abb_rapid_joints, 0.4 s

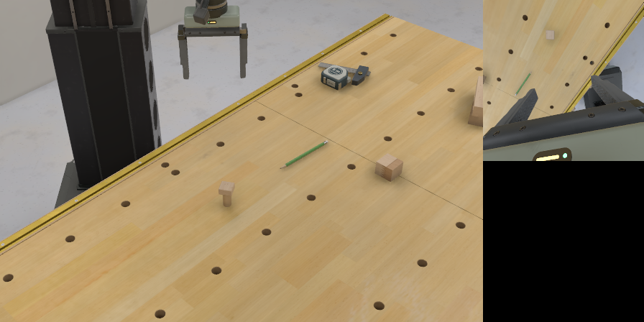R joints -38 117 0 -90 38, 555 388 269, 0 0 -100, 0 -100 0, 110. Torso joints 906. Camera 1838 432 1058, -78 1 -63, 2 100 -1
MoveAbsJ [-37.5,117.1,0.0,-90.0,37.5], vmax, fine, tool0;
g_MoveTo 110.0;
Set_torso [905.7];

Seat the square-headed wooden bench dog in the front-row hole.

MoveAbsJ [-33.8,107.7,6.2,-82.4,17.0], vmax, fine, tool0;
g_MoveTo 70.0;
